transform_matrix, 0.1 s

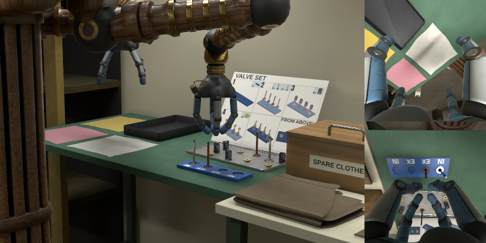R 533 -294 975, 0 0 -100, 71 70 0, 26, tips 0 -23 179, 23 0 179, 0 23 179, -23 0 178. L 586 199 1095, 0 0 -100, 0 -100 0, 195, tips 0 110 179, 110 0 179, 0 -110 179, -110 0 179. Base. Camera -951 -1441 1377, 74 64 -20, 66 -75 0
right matrix: -0.703 0.711 -0.003 0.533 0.711 0.703 -0.002 -0.294 0.001 -0.004 -1.000 0.975; gripper: 0.026; thumb: 0.000 -0.023 0.179; index: 0.023 0.000 0.179; middle: 0.000 0.023 0.179; ring: -0.023 0.000 0.178
left matrix: 1.000 -0.005 0.001 0.586 -0.005 -1.000 -0.003 0.199 0.001 0.003 -1.000 1.095; gripper: 0.195; thumb: 0.000 0.110 0.179; index: 0.110 0.000 0.179; middle: 0.000 -0.110 0.179; ring: -0.110 0.000 0.179
base: 0.000 0.000 0.000

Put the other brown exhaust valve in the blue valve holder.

right matrix: -0.703 0.711 -0.004 0.574 0.711 0.703 -0.004 -0.298 0.000 -0.006 -1.000 0.973; gripper: 0.027
left matrix: 1.000 -0.005 0.000 0.587 -0.005 -1.000 -0.003 0.199 0.000 0.003 -1.000 1.094
